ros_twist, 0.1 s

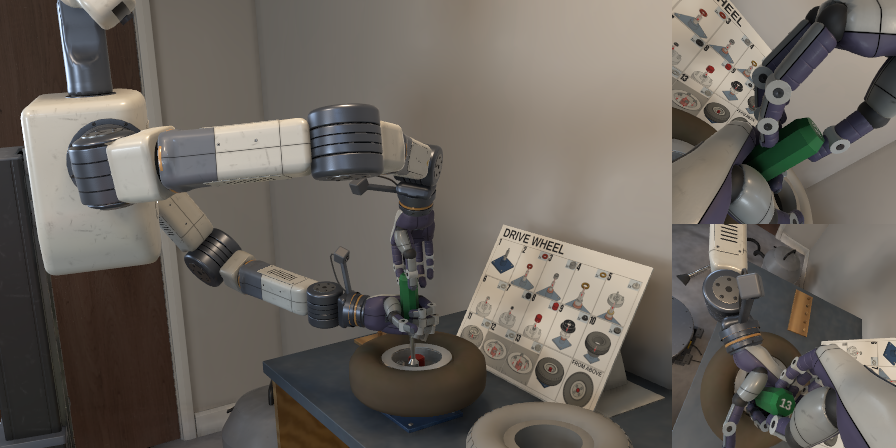R 552 -100 1107, -4 -34 -94, 10 93 -34, 25, tips 15 27 124, 21 69 126, 4 66 125, -12 61 122, -28 63 109. L 569 -157 1052, 23 -97 -3, -97 -23 6, 10, tips 9 -8 123, 20 -32 83, 5 -33 82, -9 -30 79, -18 -32 71. Base. Camera 86 -1429 1562, 24 94 -24, 96 -26 -6

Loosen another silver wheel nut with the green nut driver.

right_twist: {linear: {x: -0.008, y: -0.005, z: -0.002}, angular: {x: 0.04, y: 0.03, z: 2.18}}
right_gripper: {position: 0.011}
right_thumb: {thumb_x: 0.000, thumb_y: 0.000, thumb_z: 0.000}
right_index: {index_x: 0.007, index_y: -0.014, index_z: 0.000}
right_middle: {middle_x: 0.000, middle_y: 0.000, middle_z: 0.000}
right_ring: {ring_x: 0.000, ring_y: 0.000, ring_z: 0.000}
right_little: {little_x: 0.000, little_y: 0.000, little_z: 0.000}
left_twist: {linear: {x: 0.000, y: 0.000, z: 0.000}, angular: {x: 0.00, y: 0.00, z: 0.00}}
left_gripper: {position: 0.010}
left_thumb: {thumb_x: 0.000, thumb_y: 0.000, thumb_z: 0.000}
left_index: {index_x: 0.000, index_y: 0.000, index_z: 0.000}
left_middle: {middle_x: 0.000, middle_y: 0.000, middle_z: 0.000}
left_ring: {ring_x: 0.000, ring_y: 0.000, ring_z: 0.000}
left_little: {little_x: 0.000, little_y: 0.000, little_z: 0.000}
cmd_vel: {linear: {x: 0.000, y: 0.000}, angular: {z: 0.00}}
